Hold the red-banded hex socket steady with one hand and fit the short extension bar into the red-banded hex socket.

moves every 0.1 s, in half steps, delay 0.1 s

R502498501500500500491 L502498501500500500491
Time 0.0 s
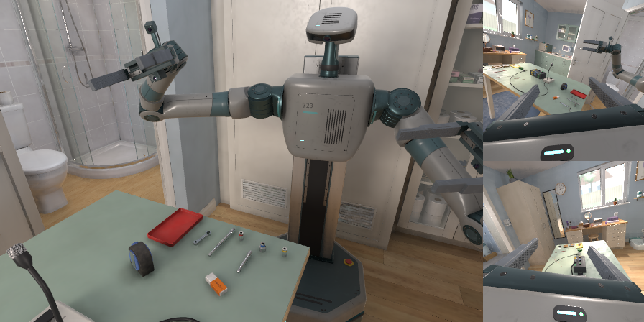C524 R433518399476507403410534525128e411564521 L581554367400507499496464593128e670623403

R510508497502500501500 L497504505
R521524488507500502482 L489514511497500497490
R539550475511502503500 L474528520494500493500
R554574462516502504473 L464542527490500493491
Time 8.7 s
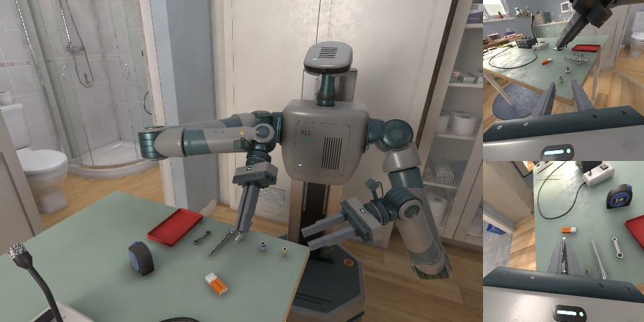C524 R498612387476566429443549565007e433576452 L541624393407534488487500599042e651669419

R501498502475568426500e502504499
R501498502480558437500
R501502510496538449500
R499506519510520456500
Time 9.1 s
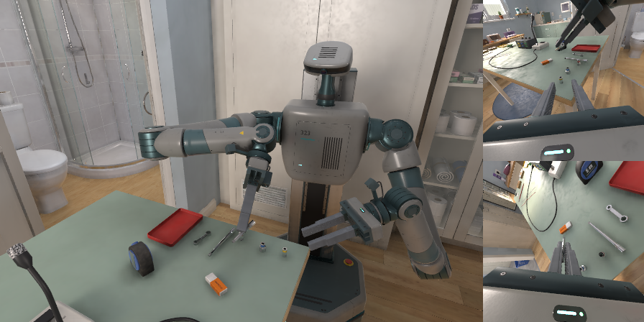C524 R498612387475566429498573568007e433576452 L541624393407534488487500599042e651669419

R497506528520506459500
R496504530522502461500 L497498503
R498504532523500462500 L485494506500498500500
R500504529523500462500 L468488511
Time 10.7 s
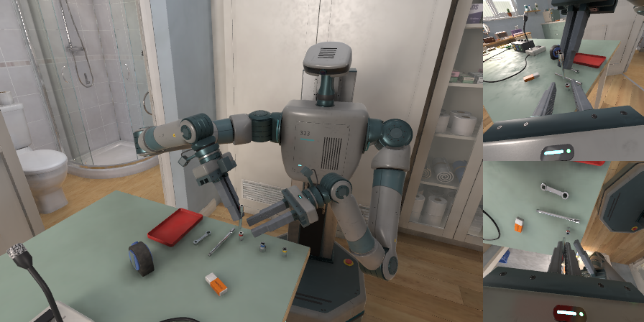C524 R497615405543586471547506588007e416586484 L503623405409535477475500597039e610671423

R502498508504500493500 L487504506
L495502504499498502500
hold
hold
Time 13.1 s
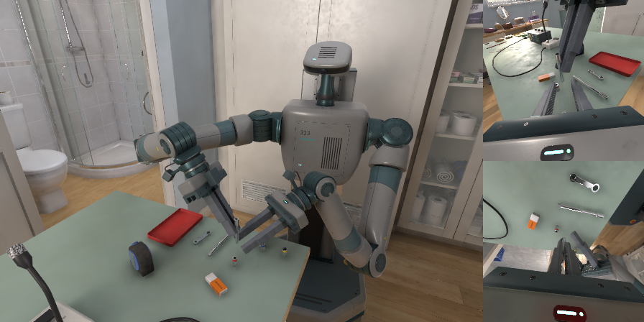C524 R495613387550584476544499590007e421588471 L497624387419543461457499590039e599665420

R497504474499500502500 L499504473501492496500
R500500485 L500502485
hold
hold
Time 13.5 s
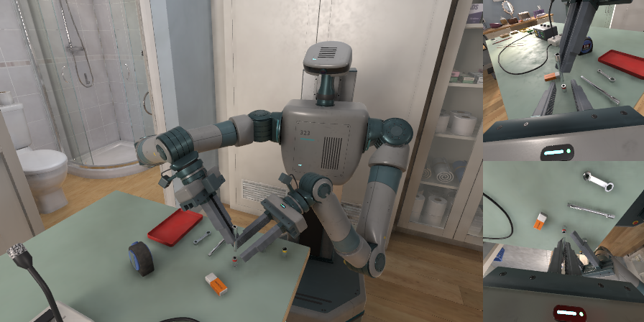C524 R494615382549584476543500590007e423589467 L496625382422546458453500588039e597663418

hold
R500502500 L497504497500504500490
R500504500500502500500 L494512493500506500500
R499506498500504500500 L490522493500508500500
R499506498500506500500 L490528493500508500500
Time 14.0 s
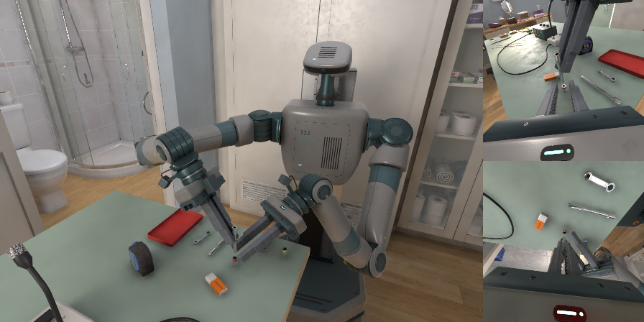C524 R494615381549584476544500590007e423589467 L495626381421546459454500589029e598663418

R500504500 L491526496
R500502500500504500500 L495520497
hold
hold
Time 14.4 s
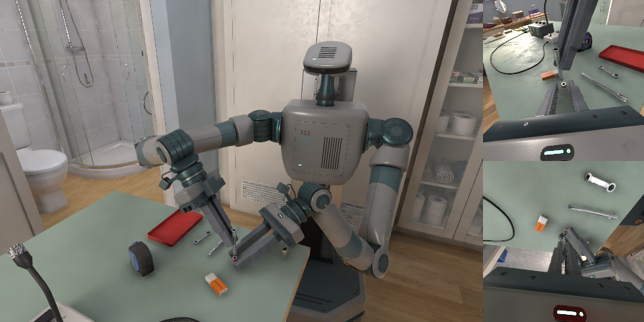C524 R493616381548584475546500589007e423590468 L493630380420546462457500590029e600664418

R502498501
L502498499501500502471
hold
hold
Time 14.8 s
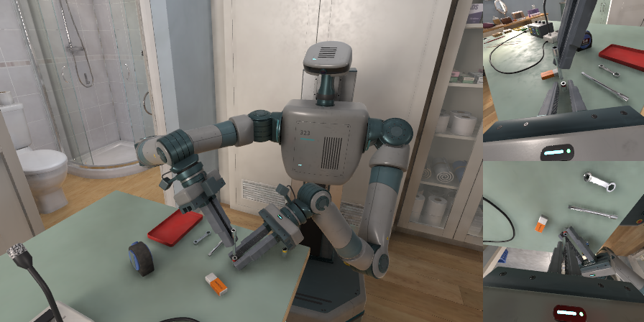C524 R493616381548584475547500588007e423590468 L493631380420546462457500590014e601665418

L502498501
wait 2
R502500501502498499500
R502504501
R502508501502498501500
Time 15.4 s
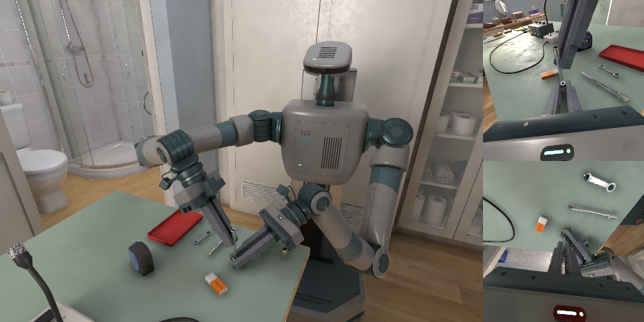C524 R493616381548584475546500589007e423590468 L493631380419545462457500590014e601665419

R503512503e500500500
R503510503
R502508501
R502506501
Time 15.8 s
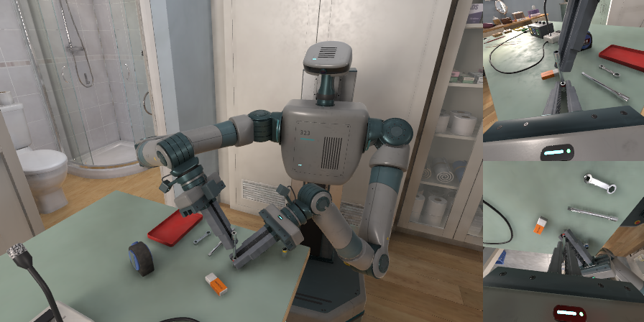C524 R493619381548584476546499589007e423590468 L493631380419545462457500590014e601665419

R502506501
R502504501500494500500
R502504501500488500500
R502504499500484500500
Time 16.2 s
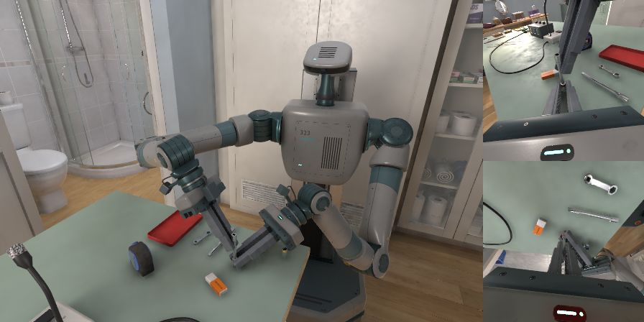C524 R493620381548584476545499589007e423590468 L493631380419545462457500590014e601665419

R502502499500484500500
R502504499500482500500
R502504499499482502500
R502504499499482502500
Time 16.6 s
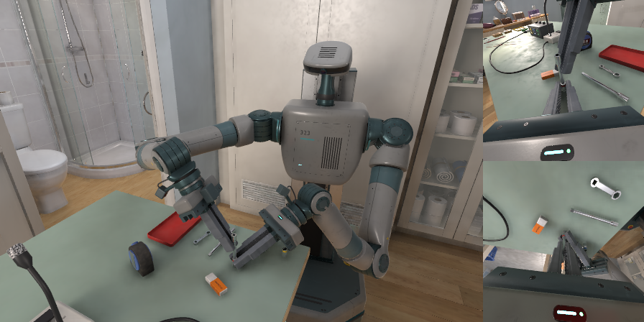C524 R493620381551584481536499593007e424591466 L493631380419545462457500590014e601665419

R502504499499482502500
R502504499500482500500
R502506499500484500500
R502506499501488502500
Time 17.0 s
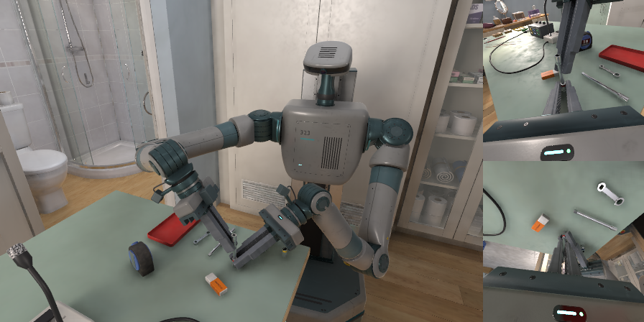C524 R493620381553584486526499597007e425591463 L493631380419545462457500590014e601665419

hold
hold
hold
R502506501501504502500
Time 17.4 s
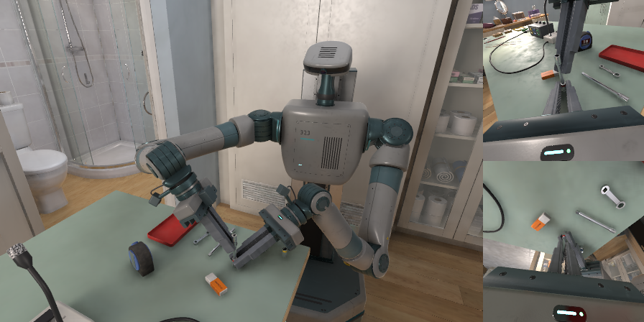C524 R493620381553584489521499598007e426591462 L493631380419545462457500590014e601665419

R502506501501508502500
R502508501501508502500
R502512501501506502500
R502516501
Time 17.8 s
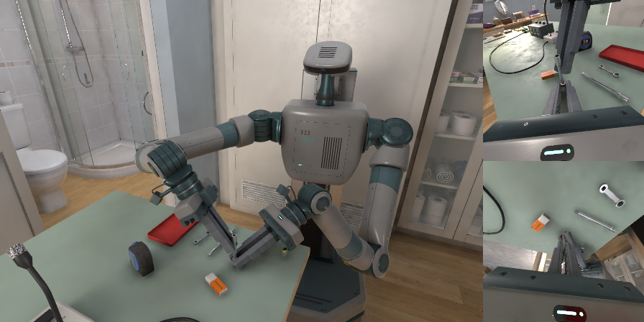C524 R493620381553584487524499597007e426591463 L493631380419545462457500590014e601665419

R502518501501502502500
R502520501
R502520499
hold
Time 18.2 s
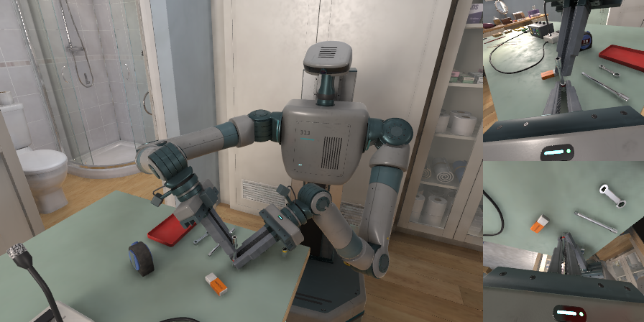C524 R493622381553584487525500597007e426592463 L493631380419545462457500590014e601665419

hold
hold
R502510499
R502506499
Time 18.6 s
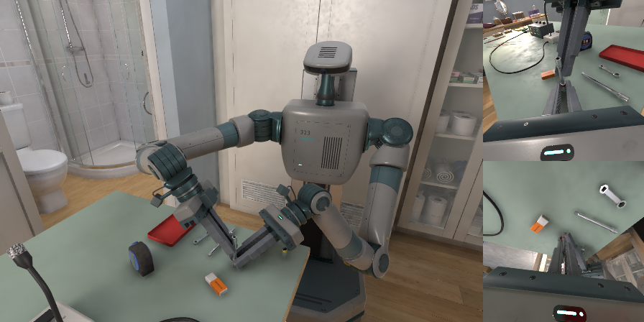C524 R493622381554583487525499597007e426593463 L493631380419545462457500590014e601665419

R502500499
R502496499
R502494499
hold
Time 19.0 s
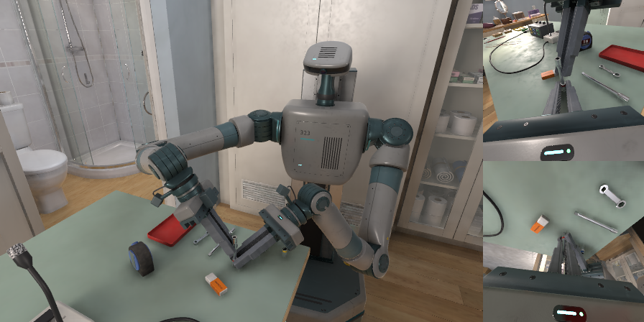C524 R493622381553584487525499597007e426592463 L493631380419545462457500590014e601665419

R502494501
hold
hold
hold
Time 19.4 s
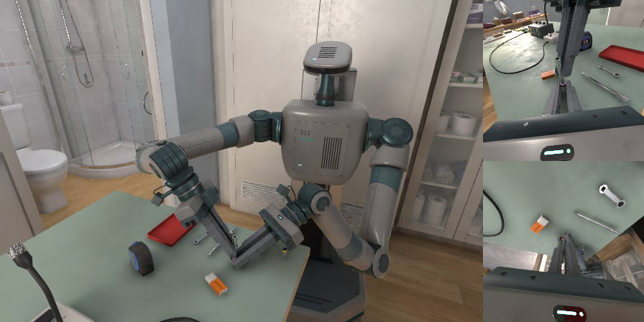C524 R493622381552584487525499597007e426592463 L493631380419545462457500590014e601665419

R502498499
R502500501500500500527
hold
hold
hold
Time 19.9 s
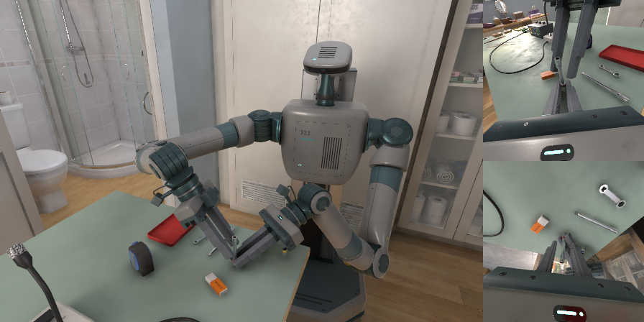C524 R493622381552584487525499597034e426592463 L493631380419545462457500590014e601665419

R501498502498500501506 L502498501500500500516
R494488502
R487476504
R479458506
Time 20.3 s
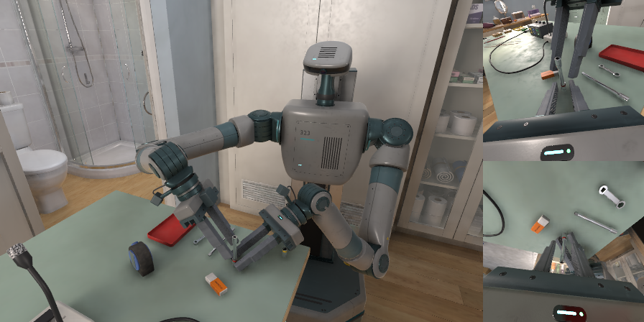C524 R493621381552584487525500597040e426592463 L493631380419545462457500590030e601665419

R472442510500500500510e494470508 L502496501
R466424512e495458505 L512492505e500502500
R460406511500500500510 L522486511
R458398512 L536478519
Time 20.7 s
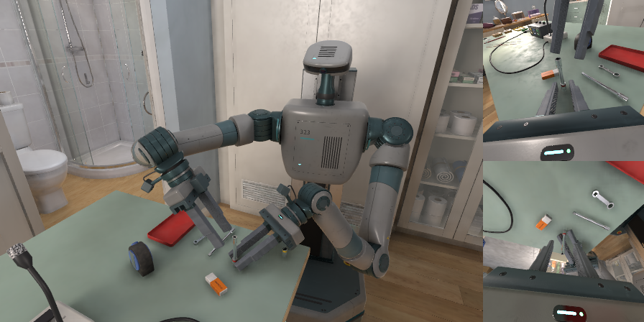C524 R487611382552584487525500597060e425587464 L494631380419545462457500590030e601665419

R460394511500500500510 L548466524
R466410512 L560452529
R476430511 L567440533500500500510
R485458506 L570430534e508470460
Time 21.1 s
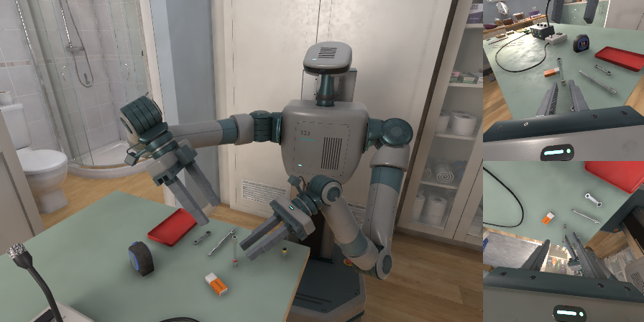C524 R480595384552584487525500597070e424579465 L502625384419545462457500590032e603665418

L570428534500500500510e523454440
L560436529e533444426
L548450522499500498500e538444429
L529470515e526460453
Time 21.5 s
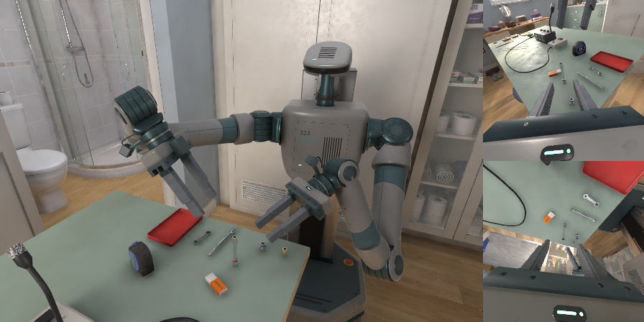C524 R479591384552584487525500597070e425577464 L513614390419545461457500590050e606659409

hold
L505494503
hold
hold
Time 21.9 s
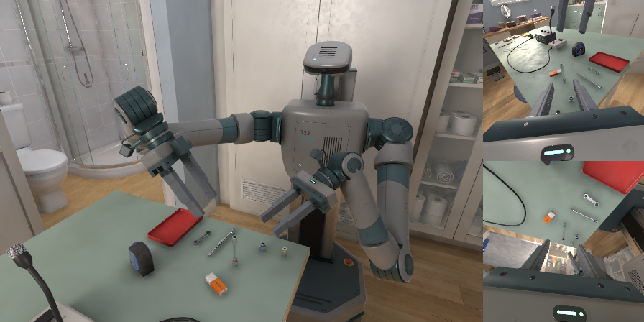C524 R479591384552584487525500597070e425577464 L515611391420546461457500590050e609654403

hold
hold
hold
hold
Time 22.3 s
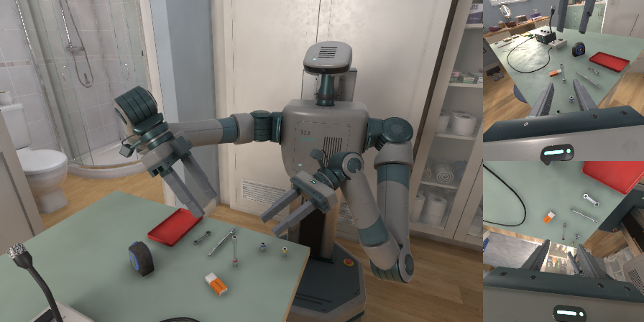C524 R479591384552584487525500597070e425577464 L515611391420546462457500590050e609654403

hold
hold
hold
hold
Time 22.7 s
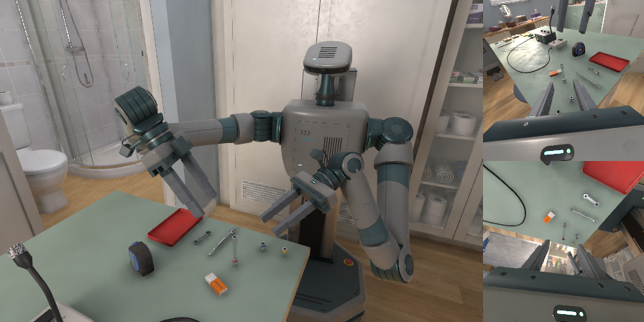C524 R479591384552584487525500597070e425577464 L515611391420546462457500590050e609654403

done
